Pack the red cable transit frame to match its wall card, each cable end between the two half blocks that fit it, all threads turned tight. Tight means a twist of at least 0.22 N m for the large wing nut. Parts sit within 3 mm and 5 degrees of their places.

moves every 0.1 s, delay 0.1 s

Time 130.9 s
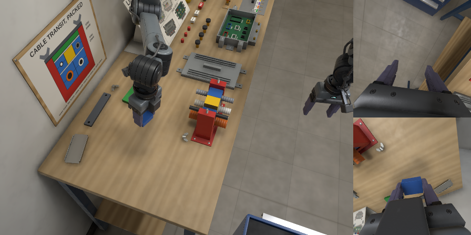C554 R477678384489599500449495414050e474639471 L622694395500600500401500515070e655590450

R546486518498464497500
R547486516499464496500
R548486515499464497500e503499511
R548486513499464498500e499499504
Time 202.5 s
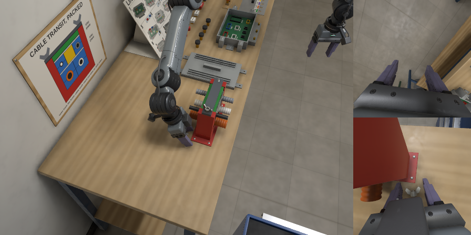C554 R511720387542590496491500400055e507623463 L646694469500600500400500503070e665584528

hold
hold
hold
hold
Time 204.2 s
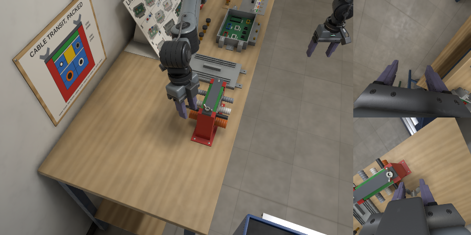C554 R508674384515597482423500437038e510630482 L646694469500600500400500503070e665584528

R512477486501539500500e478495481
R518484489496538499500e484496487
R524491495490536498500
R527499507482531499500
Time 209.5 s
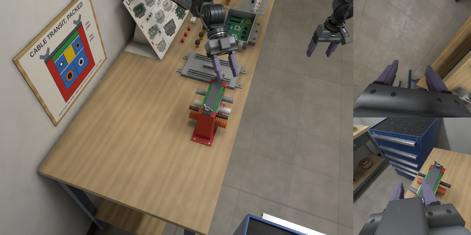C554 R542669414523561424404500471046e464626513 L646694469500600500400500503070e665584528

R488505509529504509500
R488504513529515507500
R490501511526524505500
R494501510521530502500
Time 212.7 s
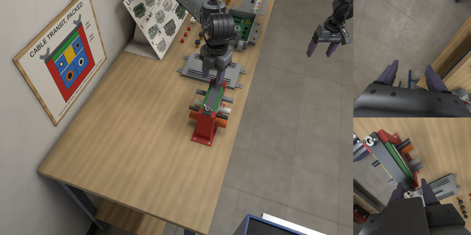C554 R529677420500600500425500566046e496634503 L646694469500600500400500503070e665584528

R490501519
R506501528
R522501533
R527501522
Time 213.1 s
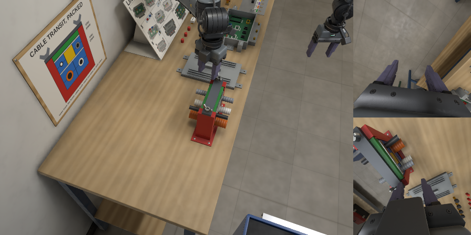C554 R528677430500600499425500566046e493634510 L646694469500600500400500503070e665584528

R524500503
R517499487
R511499480
R494500472
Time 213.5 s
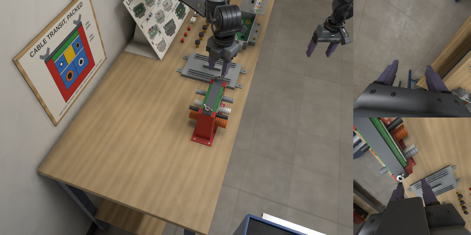C554 R537678429499600500425500566046e494634506 L646694469500600500400500503070e665584528

R478500468
R473499480
R476500498
R483501512
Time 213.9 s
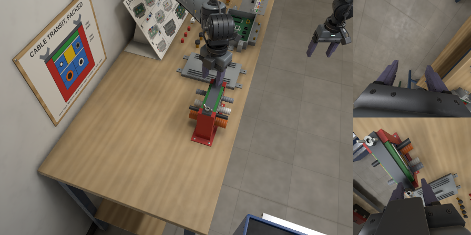C554 R529677420500600500425500566046e496634503 L646694469500600500400500503070e665584528

R490501519
R506501528
R522501533
R527501522
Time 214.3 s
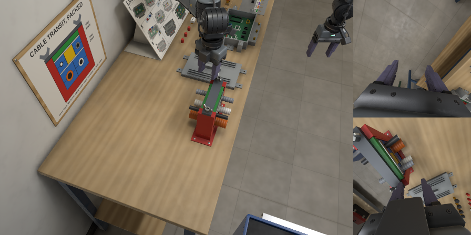C554 R528677429500600499425500566046e493634510 L646694469500600500400500503070e665584528

R524500503
R517500488
R510500480
R494500472
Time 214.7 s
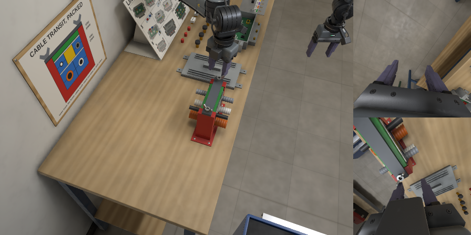C554 R537678429499600500425500566046e494634506 L646694469500600500400500503070e665584528

R479499468
R473499480
R476500498
R483501512
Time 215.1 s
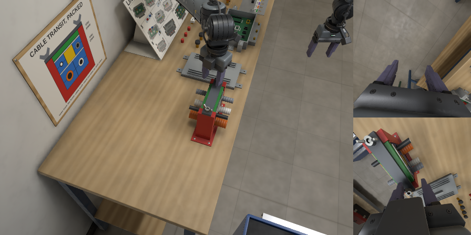C554 R528678421500600500425500566047e496634504 L646694469500600500400500503070e665584528

R490501519
R506501528
R521501533
R527501522
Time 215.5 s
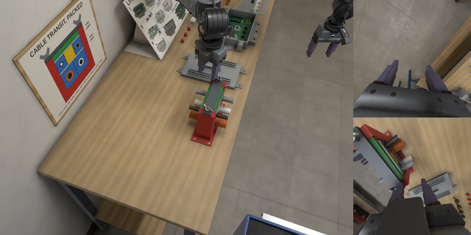C554 R530678432500600499425500566046e491634512 L646694469500600500400500503070e665584528

R524501503
R517500487
R510500481
R494499472
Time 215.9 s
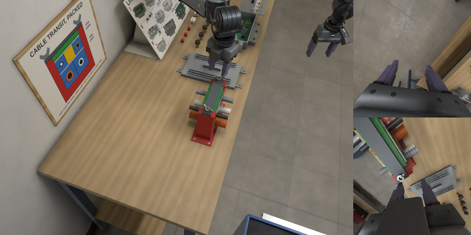C554 R537678429499600500425500566046e494634506 L646694469500600500400500503070e665584528

R479499468
R473499479
R476500498
R483501513
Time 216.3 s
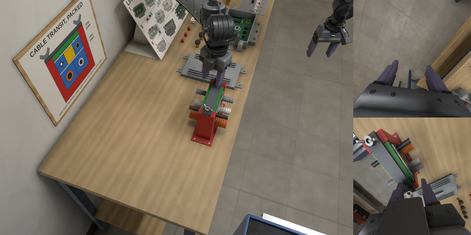C554 R529678420500600500425500566046e497634503 L646694469500600500400500503070e665584528

R490501520
R506501528
R522501533
R527501522
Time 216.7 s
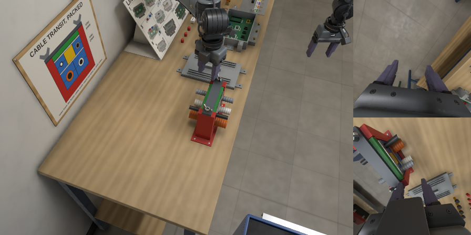C554 R528678430500600499425500566046e493634511 L646694469500600500400500503070e665584528

R523501502
R517500487
R512499482
R501497480
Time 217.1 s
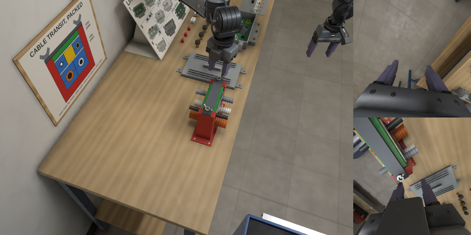C554 R537678429499600500425500566046e494634506 L646694469500600500400500503070e665584528

R491495481
R491496488
R496497495
hold
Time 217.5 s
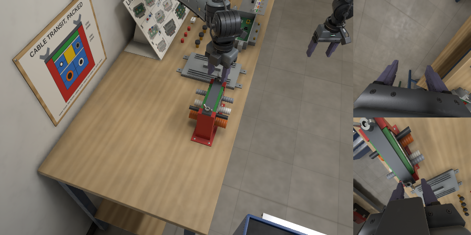C554 R535677424500600500425500566046e496634504 L646694469500600500400500503070e665584528

hold
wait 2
R499500500
hold
hold
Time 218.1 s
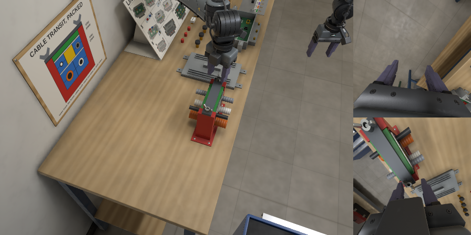C554 R535677424500600500425500566046e496634504 L646694469500600500400500503070e665584528

R500500499500500500492
R502500498
R503500497
R503500497
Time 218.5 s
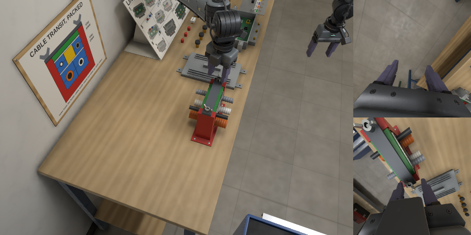C554 R535677423500600500425500566046e496634503 L646694469500600500400500503070e665584528

R502500498
R502500498500500500492
hold
R501500500500504500492
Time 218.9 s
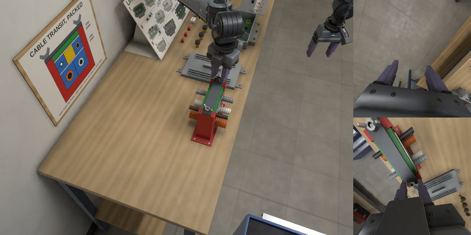C554 R536677422500600500425500566030e497634502 L646694469500600500400500503070e665584528

R500500500500522500500
R500500499500541500492
R500500499500550500500
R500500500500552500494
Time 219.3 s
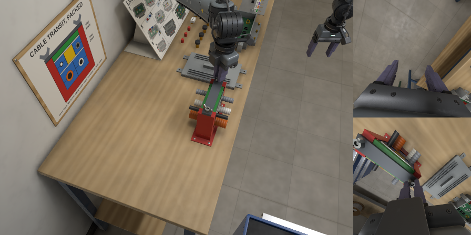C554 R536677422500600500467500595014e494634499 L646694469500600500400500503070e665584528

R500500500500552500500
R500500500500548500497
R500500500500530500500
hold
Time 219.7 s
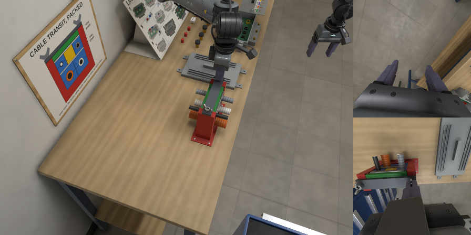C554 R536677422500600500532500595003e491633495 L646694469500600500400500503070e665584528

hold
R500500500500500500497
R500500500500504500500
R500500500500522500500
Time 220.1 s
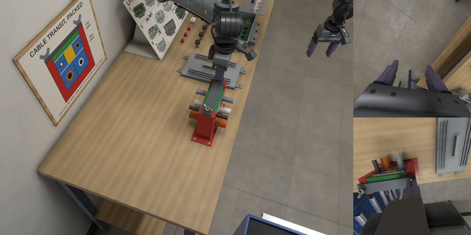C554 R536677422500600500535500594003e491633494 L646694469500600500400500503070e665584528

R500500500500538500500
R500500500500529500500
hold
hold
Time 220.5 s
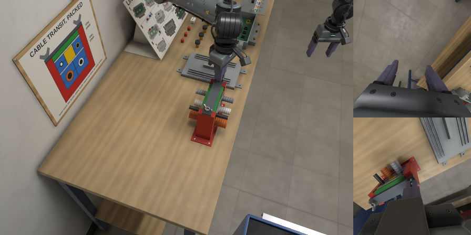C554 R536677422500600500567500574003e490632492 L646694469500600500400500503070e665584528

hold
R500500500500522500500e498500498
R500500500500541500500
R500500500500530500500
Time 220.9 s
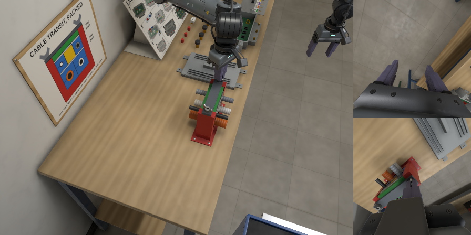C554 R536677422500600500582500557003e489632491 L646694469500600500400500503070e665584528

R500500500500511500500
hold
hold
R500500500500523500500
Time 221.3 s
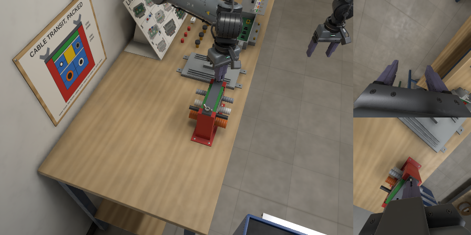C554 R536677422500600500590500543003e488632490 L646694469500600500400500503070e665584528

R500500500500542500500
R500500500500532500500
hold
R500500500500505500500
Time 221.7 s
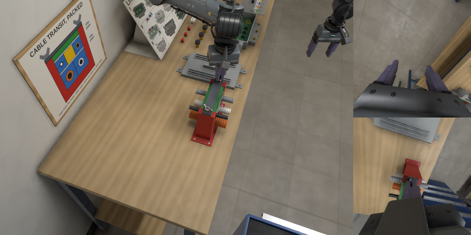C554 R536677422500600500600500506004e487631486 L646694469500600500400500503070e665584528

hold
R500500500500503500540
R500500500500503500540
R500500500500503500540
R500500500500503500540
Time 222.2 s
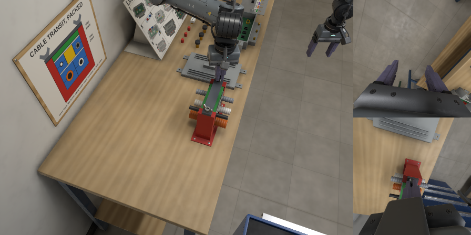C554 R536677422500600500600500505006e487631486 L646694469500600500400500503070e665584528

R500500500500502500540
R500500500500501500540
R500500500500500500527
hold
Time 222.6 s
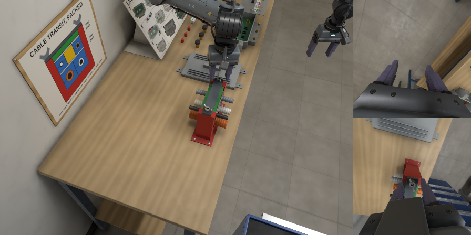C554 R536677422500600500600500503052e487631486 L646694469500600500400500503070e665584528

hold
hold
R499499502
R497493508500496500500
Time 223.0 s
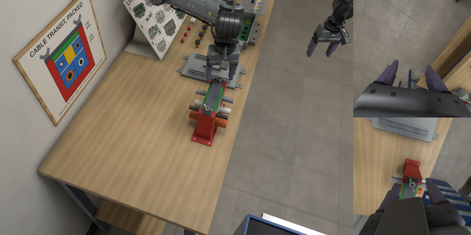C554 R536677422500600500600500504070e487631486 L646694469500600500400500503070e665584528

R493485516500490500500
R489477524500485500500
R487472529500482500500e466492509
R488472530501482500500e477497526
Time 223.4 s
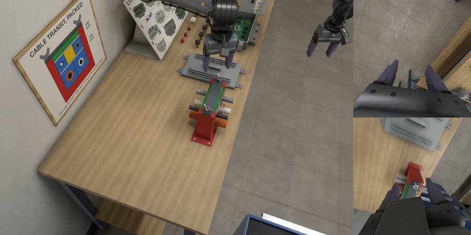C554 R532667432500600499597500524070e474628489 L646694469500600500400500503070e665584528

R490474528501484500500e497506547
R492479523500487500500e515511556
R493485516500490500500e533512558
R495491509500494500500e533507542
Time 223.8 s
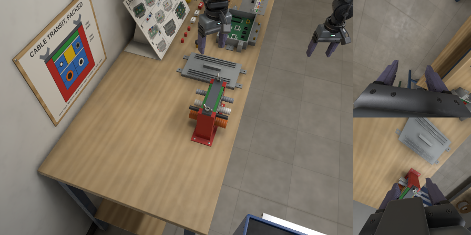C554 R529658441500600500591500542070e475631505 L646694469500600500400500503070e665584528

R498498504e516502519
R498500500
hold
hold
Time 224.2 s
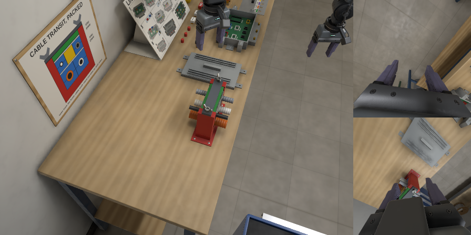C554 R527657443500600500589500545070e484632516 L646694469500600500400500503070e665584528

R501500500
hold
hold
hold
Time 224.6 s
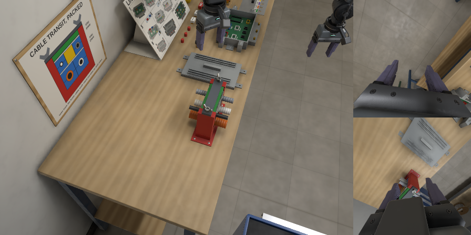C554 R528657443500600500589500545070e484632516 L646694469500600500400500503070e665584528

hold
hold
hold
hold
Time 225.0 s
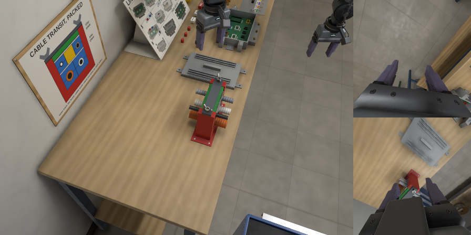C554 R528657443500600500589500545070e484632516 L646694469500600500400500503070e665584528

done
